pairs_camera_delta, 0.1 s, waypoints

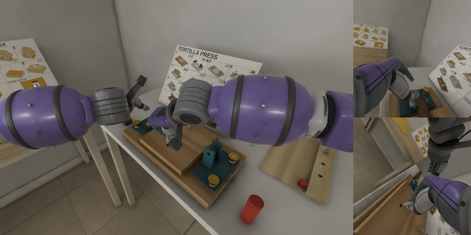R -30 57 503, 16 56 81, -85 -35 41, 0, tips 15 36 124, 16 56 125, 7 44 65, -10 42 58. L -120 -45 557, 43 22 87, 72 50 -48, 17, tips 15 -24 124, 15 -69 126, 6 -44 74, -10 -40 66. Base. Camera 445, 0 -81 -59

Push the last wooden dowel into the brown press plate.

R: position x=-1 y=+11 z=+10 rotation rx=-0.7 ry=+0.0 rz=+0.0 grip=+1 thumb thumb_x=+1 thumb_y=+6 thumb_z=-2 index index_x=+1 index_y=-5 index_z=-2 middle middle_x=+0 middle_y=+0 middle_z=+0 ring ring_x=+0 ring_y=+0 ring_z=+0 | L: position x=+0 y=+0 z=+0 grip=-1 thumb thumb_x=+0 thumb_y=+0 thumb_z=+0 index index_x=+0 index_y=+0 index_z=+0 middle middle_x=+0 middle_y=+0 middle_z=+0 ring ring_x=+0 ring_y=+0 ring_z=+0 | base forward=+0 left=+0 turn_left=+0.0
